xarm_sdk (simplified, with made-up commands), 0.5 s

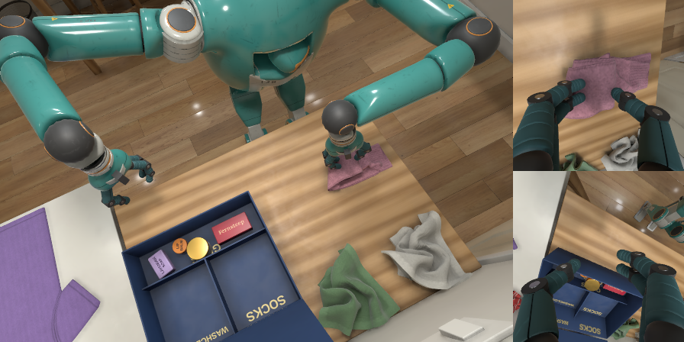R 370 -460 190, -1 1 -100, -58 82 1, 52, tips 0 -35 145, 12 34 147, -12 34 147. L 444 68 53, 6 23 -97, 20 95 24, 37, tips 0 27 145, 12 -27 147, -12 -27 147. Base. Camera 719 -216 852, -39 5 -92, 34 94 -9
right.set_servo_cartesian([369.9, -460.5, 189.5, 179.5, 0.0, -144.8])
right.set_gripper_position(352)
right.move_thumb(0.0, -35.2, 145.4)
right.move_index(11.5, 34.0, 146.5)
right.move_middle(-11.5, 34.2, 146.6)
left.set_servo_cartesian([443.8, 68.2, 53.4, 166.4, 0.3, 167.9])
left.set_gripper_position(249)
left.move_thumb(0.0, 27.1, 145.0)
left.move_index(11.5, -26.8, 146.7)
left.move_middle(-11.5, -27.1, 146.9)
base.move(0.0, 0.0, 0.0)

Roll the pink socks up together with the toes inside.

right.set_servo_cartesian([370.2, -460.5, 189.5, 179.5, 0.0, -144.8])
right.move_thumb(0.0, -34.9, 145.3)
right.move_index(11.5, 33.8, 146.5)
right.move_middle(-11.5, 34.4, 146.5)
left.set_servo_cartesian([443.8, 67.8, 33.6, 166.8, 0.1, 167.9])
left.set_gripper_position(257)
left.move_thumb(0.0, 27.9, 145.1)
left.move_index(11.5, -27.3, 146.9)
left.move_middle(-11.5, -27.1, 146.0)
